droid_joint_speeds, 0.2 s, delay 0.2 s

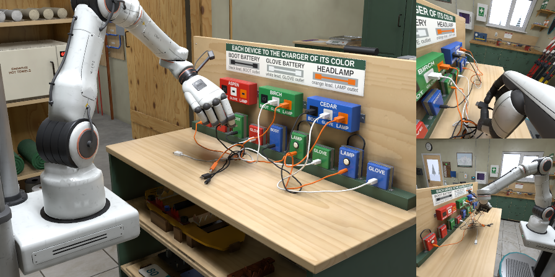R joints -28 19 104 -74 94 132, 604 68 141, 40 -18 -90, -26 -96 7, 3, tips 24 48 155, 26 81 156, 9 64 89, -14 61 80, -31 59 72. Torso joints 517. Base. Camera -312 -1111 570, 55 78 -30, 81 -58 -2

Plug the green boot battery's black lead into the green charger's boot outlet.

[0.07, -0.01, -0.14, -0.22, -0.36, -0.10, 1.00, 0.000, 0.000, 0.000, 0.000, 0.000, 0.000, 0.000, 0.000, 0.000, 0.000, 0.000, 0.000, 0.000, 0.000, 0.000, 0.000, 0.000, 0.000, 0.00]
